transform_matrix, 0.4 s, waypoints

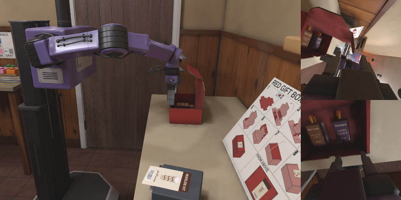R 539 -32 875, 1 1 -100, 9 -100 0, 54. L 588 151 1007, 48 -87 -13, 17 -5 98, 54. Base. Camera 548 -1060 1245, -9 94 -34, 99 10 2
right matrix: 0.996 0.087 0.008 0.539 0.087 -0.996 0.005 -0.032 0.009 -0.004 -1.000 0.875; gripper: 0.054
left matrix: 0.860 0.171 0.482 0.588 0.496 -0.050 -0.867 0.151 -0.124 0.984 -0.128 1.007; gripper: 0.054
base: 0.000 0.000 0.000

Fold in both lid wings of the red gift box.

right matrix: 0.800 0.570 0.188 0.586 0.520 -0.814 0.258 -0.086 0.300 -0.109 -0.948 0.938
left matrix: 0.909 -0.306 0.282 0.596 0.136 -0.421 -0.897 0.186 0.393 0.854 -0.341 1.008
